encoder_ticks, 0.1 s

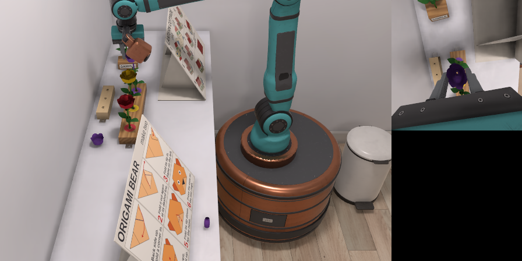R joints 24 -1 99 -10 83 -85, 576 -267 202, -8 -15 -99, -89 46 0, 41. Base. Camera 1110 989 1048, -40 -62 -67, -84 55 0
2317,2032,3177,1936,2992,1083,41,0,0,2048

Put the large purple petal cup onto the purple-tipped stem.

2327,2029,3197,1935,2975,1076,39,0,0,2048
